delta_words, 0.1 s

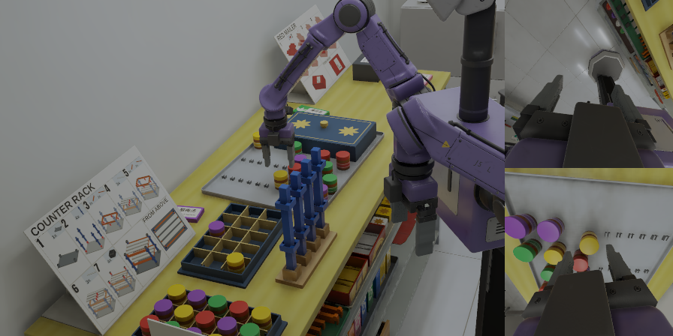R -18 941 1681, 0 100 0, -96 0 28, 63. L 211 688 934, 0 100 0, -21 0 98, 94. Base. Camera 1035, -5 49 87, 99 11 0

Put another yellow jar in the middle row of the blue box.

R down 4 L right 0 B500500500
